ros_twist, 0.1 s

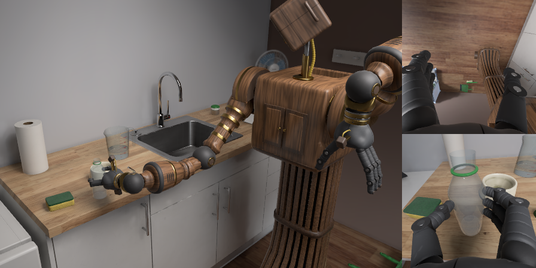R 682 -495 999, 6 -96 -26, -100 -6 0, 52, tips 0 -37 145, 23 32 146, 0 33 147, -23 33 146. L 434 371 1262, 0 0 -100, 0 -100 0, 126, tips 0 76 145, 23 -74 147, 0 -74 147, -23 -74 147. Camera 1288 691 1697, -66 -66 -37, -71 70 2

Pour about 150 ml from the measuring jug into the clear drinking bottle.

right_twist: {linear: {x: -0.005, y: 0.012, z: 0.001}, angular: {x: 0.00, y: 0.00, z: 0.03}}
right_gripper: {position: 0.037}
right_thumb: {thumb_x: 0.000, thumb_y: 0.000, thumb_z: 0.000}
right_index: {index_x: 0.000, index_y: 0.000, index_z: 0.000}
right_middle: {middle_x: 0.000, middle_y: 0.000, middle_z: 0.000}
right_ring: {ring_x: 0.000, ring_y: 0.000, ring_z: 0.000}
left_twist: {linear: {x: -0.021, y: 0.008, z: 0.001}, angular: {x: 0.00, y: 0.00, z: 0.00}}
left_gripper: {position: 0.126}
left_thumb: {thumb_x: 0.000, thumb_y: 0.000, thumb_z: 0.000}
left_index: {index_x: 0.000, index_y: 0.000, index_z: 0.000}
left_middle: {middle_x: 0.000, middle_y: 0.000, middle_z: 0.000}
left_ring: {ring_x: 0.000, ring_y: 0.000, ring_z: 0.000}
